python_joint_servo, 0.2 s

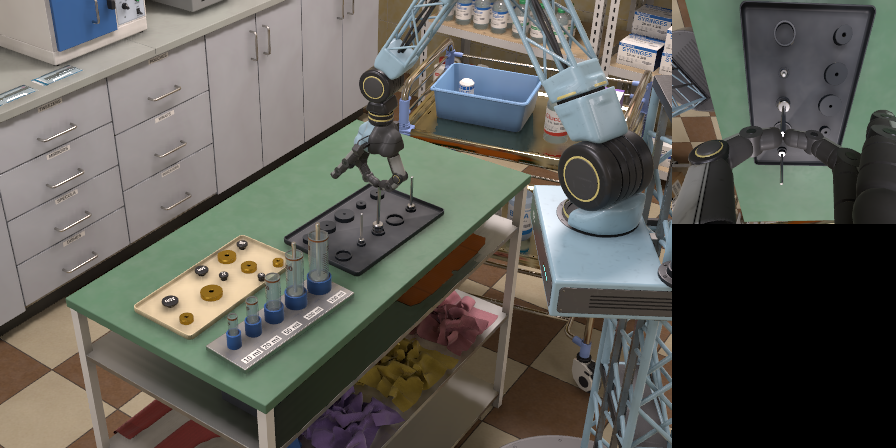R joints 52 35 14 117 -16 30 11, 505 -373 139, 0 0 -100, 80 -60 0, 0, tips 0 -14 158, 30 115 165, 0 9 161, -30 118 163. Torso joints 626. Camera 464 1643 1300, 6 -84 -53, -100 -7 0
arm.servo_j([0.902, 0.607, 0.250, 2.034, -0.283, 0.529, 0.192])
arm.gripper.move(0.000)
arm.move_thumb(0.000, -0.014, 0.158)
arm.move_index(0.030, 0.115, 0.165)
arm.move_middle(0.000, 0.009, 0.161)
arm.move_ring(-0.030, 0.118, 0.163)
torso.move(0.626)

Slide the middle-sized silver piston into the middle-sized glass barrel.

arm.servo_j([0.918, 0.539, 0.276, 2.030, -0.249, 0.602, 0.169])
arm.move_thumb(0.000, -0.004, 0.152)
arm.move_index(0.030, 0.118, 0.163)
arm.move_middle(0.000, -0.006, 0.152)
arm.move_ring(-0.030, 0.116, 0.164)
